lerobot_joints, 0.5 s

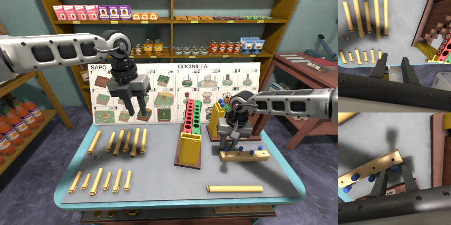R joints 91 37 -118 78 -82 65 -130, 501 -237 75, -4 -1 -100, 18 98 -1, 32. L joints 101 29 -100 83 -75 82 -137, 500 104 250, -2 -12 -99, -17 -98 12, 32. Torso joints 475. Base. Head 0 39. Camera 126 0 550, 78 0 -63, 0 -100 0
{"right_j1.pos": 90.5, "right_j2.pos": 36.7, "right_j3.pos": -117.9, "right_j4.pos": 78.2, "right_j5.pos": -82.1, "right_j6.pos": 65.2, "right_j7.pos": -130.4, "right_grip.pos": 29, "left_j1.pos": 101.4, "left_j2.pos": 28.7, "left_j3.pos": -99.9, "left_j4.pos": 83.3, "left_j5.pos": -74.7, "left_j6.pos": 82.0, "left_j7.pos": -136.9, "left_grip.pos": 29, "t1.pos": 475.4, "forward.pos": 0.0, "left.pos": 0.0, "turn_left.pos": 0.0, "pan.pos": 0.0, "tilt.pos": 38.9}

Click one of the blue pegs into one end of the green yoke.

{"right_j1.pos": 88.4, "right_j2.pos": 36.0, "right_j3.pos": -118.1, "right_j4.pos": 76.8, "right_j5.pos": -82.9, "right_j6.pos": 63.4, "right_j7.pos": -130.6, "right_grip.pos": 29, "left_j1.pos": 101.4, "left_j2.pos": 28.8, "left_j3.pos": -99.9, "left_j4.pos": 83.3, "left_j5.pos": -74.7, "left_j6.pos": 82.0, "left_j7.pos": -136.9, "left_grip.pos": 29, "t1.pos": 475.5, "forward.pos": 0.0, "left.pos": 0.0, "turn_left.pos": 0.0, "pan.pos": 0.0, "tilt.pos": 38.9}
